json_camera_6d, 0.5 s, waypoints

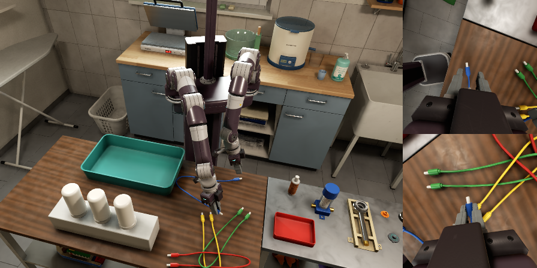R 65 333 1264, 22 84 50, -58 52 -63, 14. L 184 169 1411, 28 75 60, -10 65 -75, 34. Base. Camera 1148, 3 -75 -66
{"right": {"position": [0.065, 0.333, 1.264], "rotation": [0.787, 0.147, -0.600, -0.576, 0.524, -0.627], "gripper": 0.014}, "left": {"position": [0.184, 0.169, 1.411], "rotation": [0.955, -0.150, -0.258, -0.101, 0.650, -0.754], "gripper": 0.034}, "base": [0.000, 0.000, 0.000]}

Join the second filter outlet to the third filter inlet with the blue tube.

{"right": {"position": [0.065, 0.333, 1.264], "rotation": [0.787, 0.147, -0.600, -0.576, 0.525, -0.627], "gripper": 0.000}, "left": {"position": [0.170, 0.212, 1.448], "rotation": [0.939, -0.340, -0.045, 0.199, 0.649, -0.734], "gripper": 0.034}, "base": [0.000, 0.000, 0.000]}
